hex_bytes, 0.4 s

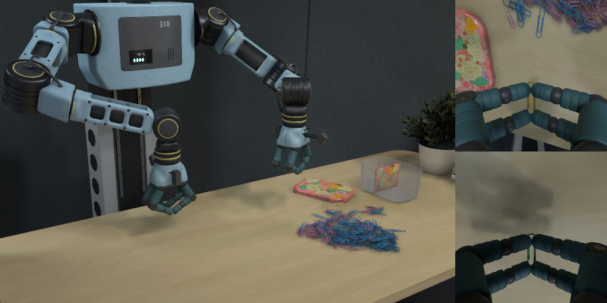R -136 518 1084, -1 100 0, 84 0 54, 0, tips 19 -7 109, 19 8 109, -19 7 109, -19 -8 109. L 168 466 1213, 0 100 0, -58 0 -82, 0, tips 19 7 109, 19 -8 109, -19 -7 109, -19 7 109. Camera 554, 0 32 95, 100 -1 0

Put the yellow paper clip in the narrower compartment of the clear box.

791AE281980880E6DEFFF800800800800800800800800800800800800A133EA79A7FA7EE992FFF800800800800800800800800800800800800
